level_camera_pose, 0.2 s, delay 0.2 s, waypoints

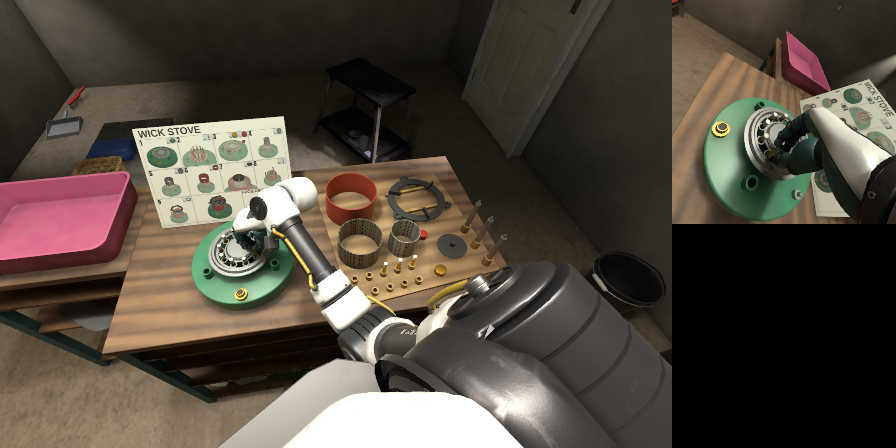R -205 636 434, -10 100 2, -98 -10 18, 0, tips 15 39 124, 24 56 126, 6 51 124, -10 43 56, -22 42 51. Base. Head -39 52. Camera 775, 0 79 62, 100 0 0
R449659359490600502402490518000t500500500i500500500m500500500r500500500l500500500 B500500500 E500500

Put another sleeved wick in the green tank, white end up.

R449663359491600502402491518000t501505499i498492497m500501501
